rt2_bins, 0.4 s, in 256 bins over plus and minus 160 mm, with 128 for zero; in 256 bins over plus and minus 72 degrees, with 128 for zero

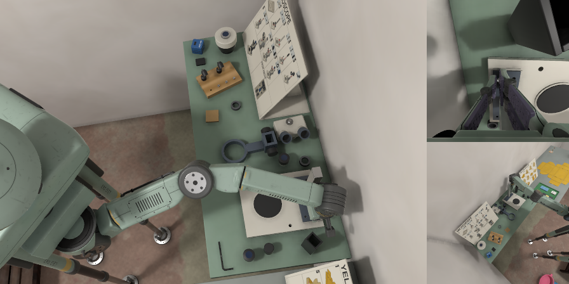R 751 442 49, -6 7 -100, -75 -66 0, 5. Base. Camera 735 72 1295, -30 30 -90, 84 54 -10

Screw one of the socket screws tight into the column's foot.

0 129 127 128 122 132 53 251 128 128 128
